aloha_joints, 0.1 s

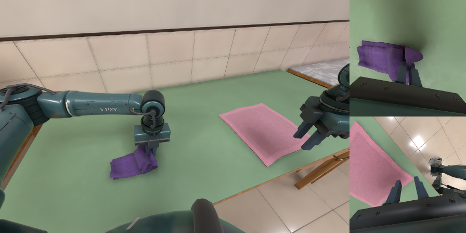R joints 100 63 -92 105 -84 96 -49, 441 -316 953, -1 -1 -100, -100 -1 1, 34. L joints 84 39 -93 114 -95 94 -79, 385 153 851, -7 13 -99, 44 -89 -15, 8. Torso joints 333. Base. Camera 113 15 1270, 75 14 -65, 18 -98 0
[1.468, 0.687, -1.620, 1.984, -1.658, 1.640, -1.381, 0.08, 1.739, 1.105, -1.610, 1.827, -1.471, 1.668, -0.860, 0.31, 0.333, 0.000, 0.000, 0.000]

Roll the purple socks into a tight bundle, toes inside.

[1.489, 0.809, -1.567, 2.093, -1.632, 1.610, -1.369, 0.04, 1.739, 1.105, -1.610, 1.826, -1.471, 1.668, -0.860, 0.31, 0.333, 0.000, 0.000, 0.000]
